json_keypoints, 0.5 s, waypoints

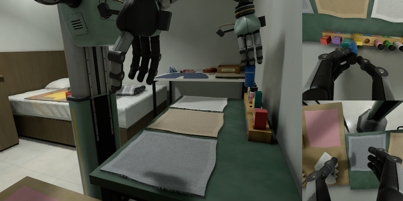R 420 -265 1070, -25 -7 -97, -26 97 0, 78, tips 0 -49 145, 23 47 147, 0 47 147, -23 47 147. L 545 196 1071, 19 3 -98, -25 97 -1, 21, tips 0 18 144, 23 -13 145, 0 -21 147, -23 -13 145. Base. Camera 696 -539 1121, -61 75 -25, 78 62 -5
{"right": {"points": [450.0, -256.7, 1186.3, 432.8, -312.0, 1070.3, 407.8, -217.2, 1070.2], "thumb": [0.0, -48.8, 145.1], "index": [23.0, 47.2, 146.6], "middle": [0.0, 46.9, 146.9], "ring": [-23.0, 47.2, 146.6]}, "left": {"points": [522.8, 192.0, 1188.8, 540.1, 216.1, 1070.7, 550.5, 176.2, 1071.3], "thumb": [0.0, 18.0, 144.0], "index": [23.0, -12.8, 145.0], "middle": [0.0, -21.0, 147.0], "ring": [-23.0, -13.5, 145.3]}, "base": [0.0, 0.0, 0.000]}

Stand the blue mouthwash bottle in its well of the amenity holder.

{"right": {"points": [450.0, -256.4, 1186.3, 433.0, -312.4, 1070.5, 407.6, -216.5, 1070.3], "thumb": [0.0, -49.7, 145.0], "index": [23.0, 47.2, 146.5], "middle": [0.0, 47.3, 146.9], "ring": [-23.0, 47.2, 146.5]}, "left": {"points": [526.7, 263.4, 1180.7, 545.8, 280.3, 1062.7, 552.5, 254.7, 1063.1], "thumb": [0.0, 12.0, 141.9], "index": [23.0, -13.3, 144.9], "middle": [0.0, -10.3, 143.3], "ring": [-23.0, -13.3, 145.3]}}
